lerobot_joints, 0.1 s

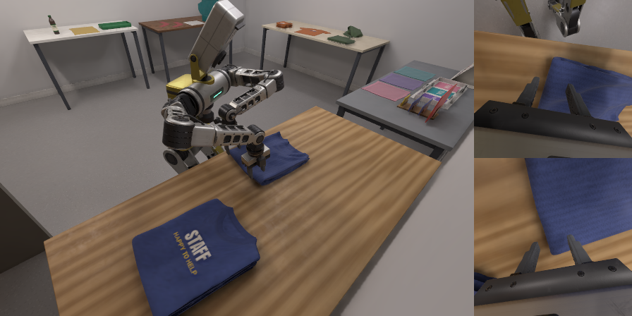R joints 118 49 -126 117 -80 61 -89, 404 -181 863, 8 13 -99, 49 86 15, 55. L joints 102 -11 -98 106 98 -86 86, 244 -87 863, 8 14 -99, 49 85 16, 53. Torso joints 325. Base. Camera 619 -847 1540, -32 68 -65, 90 44 2
{"right_j1.pos": 118.3, "right_j2.pos": 48.8, "right_j3.pos": -126.2, "right_j4.pos": 117.4, "right_j5.pos": -79.8, "right_j6.pos": 60.7, "right_j7.pos": -89.2, "right_grip.pos": 50, "left_j1.pos": 101.6, "left_j2.pos": -11.3, "left_j3.pos": -98.5, "left_j4.pos": 106.4, "left_j5.pos": 97.7, "left_j6.pos": -85.9, "left_j7.pos": 86.0, "left_grip.pos": 48, "t1.pos": 324.6, "forward.pos": 0.0, "left.pos": 0.0, "turn_left.pos": 0.0}

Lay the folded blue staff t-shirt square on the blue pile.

{"right_j1.pos": 117.0, "right_j2.pos": 48.9, "right_j3.pos": -125.9, "right_j4.pos": 117.3, "right_j5.pos": -80.9, "right_j6.pos": 60.4, "right_j7.pos": -88.9, "right_grip.pos": 50, "left_j1.pos": 100.9, "left_j2.pos": -11.4, "left_j3.pos": -99.3, "left_j4.pos": 106.4, "left_j5.pos": 96.9, "left_j6.pos": -85.3, "left_j7.pos": 86.0, "left_grip.pos": 48, "t1.pos": 324.7, "forward.pos": 0.1, "left.pos": 0.0, "turn_left.pos": 0.0}
